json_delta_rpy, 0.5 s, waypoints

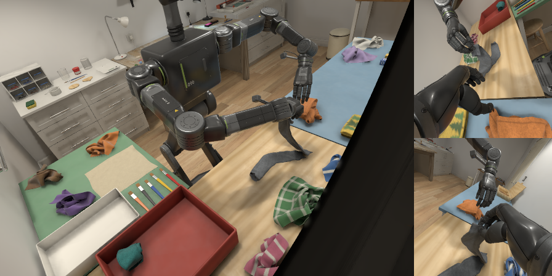R 403 166 995, -24 29 -93, -5 95 31, 0, tips 17 45 122, 21 59 125, 4 57 124, -13 54 122, -28 56 109. L 347 350 968, 3 -7 -100, -40 91 -7, 60, tips 15 -9 124, 21 -84 125, 4 -84 125, -13 -85 122, -28 -87 109. Base. Camera 843 -561 1619, -63 44 -64, 68 72 -17

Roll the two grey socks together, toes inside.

{"right": {"position": {"x": -0.6, "y": -1.5, "z": -0.6}, "rotation": {"roll": -0.1, "pitch": 0.0, "yaw": 0.0}, "thumb": {"thumb_x": 0.4, "thumb_y": 7.3, "thumb_z": -3.1}, "index": {"index_x": -0.9, "index_y": -7.7, "index_z": -2.6}, "middle": {"middle_x": 0.1, "middle_y": -1.6, "middle_z": -0.7}, "ring": {"ring_x": 0.0, "ring_y": 0.6, "ring_z": 0.0}, "little": {"little_x": 0.1, "little_y": 0.6, "little_z": 0.0}}, "left": {"position": {"x": 0.1, "y": 0.1, "z": -0.1}, "thumb": {"thumb_x": 0.0, "thumb_y": -0.1, "thumb_z": 0.0}, "index": {"index_x": 0.0, "index_y": 0.2, "index_z": 0.0}, "middle": {"middle_x": 0.0, "middle_y": 0.2, "middle_z": 0.0}, "ring": {"ring_x": 0.0, "ring_y": 0.2, "ring_z": 0.0}, "little": {"little_x": 0.0, "little_y": 0.2, "little_z": 0.0}}, "base": {"forward": -0.1, "left": 0.0, "turn_left": 0.0}}
